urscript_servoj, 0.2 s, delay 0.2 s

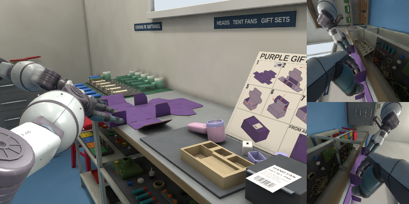R joints 59 59 -58 134 9 -35 -22, 626 -102 34, 88 -1 -47, 2 100 1, 40, tips 22 28 154, 30 88 154, 6 88 155. L joints 66 63 -65 133 9 -29 -19, 631 117 36, 88 -2 -47, 2 100 -1, 40, tips 21 -28 154, 30 -88 154, 6 -88 154. Torso joints 391. Base. Camera 283 -1086 368, 44 86 -26, 88 -47 -6
servoj([1.0355, 1.0280, -1.0106, 2.3347, 0.1607, -0.6067, -0.3918]) # right
rq_move(169) # right
set_thumb([0.022, 0.028, 0.154]) # right
set_index([0.030, 0.088, 0.154]) # right
set_middle([0.006, 0.088, 0.155]) # right
servoj([1.1549, 1.1026, -1.1306, 2.3161, 0.1565, -0.5111, -0.3277]) # left
rq_move(169) # left
set_thumb([0.021, -0.028, 0.154]) # left
set_index([0.030, -0.088, 0.154]) # left
set_middle([0.006, -0.088, 0.154]) # left
set_torso([0.391])
set_base([0.000, 0.000, 0.0000])

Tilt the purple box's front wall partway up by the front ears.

servoj([1.0263, 1.0264, -1.0061, 2.3400, 0.1411, -0.6185, -0.3903]) # right
set_thumb([0.022, 0.027, 0.154]) # right
servoj([1.1455, 1.0965, -1.1254, 2.3199, 0.1364, -0.5312, -0.3241]) # left
